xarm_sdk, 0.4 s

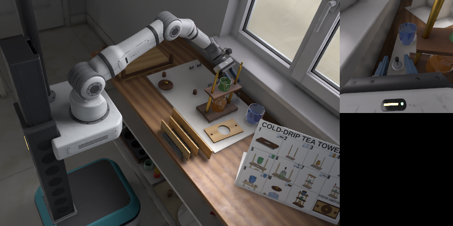R 798 -101 880, 23 -83 -50, -96 -26 0, 39. Base. Camera -242 -906 1884, 44 54 -71, 84 -53 11
arm.set_servo_cartesian([797.8, -100.9, 879.9, 179.7, -59.9, -74.5])
arm.set_gripper_position(301)
base.move(0.0, 0.0, 0.0)

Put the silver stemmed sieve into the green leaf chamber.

arm.set_servo_cartesian([800.8, -105.0, 878.6, 179.9, -59.9, -74.5])
base.move(0.1, 0.0, 0.0)
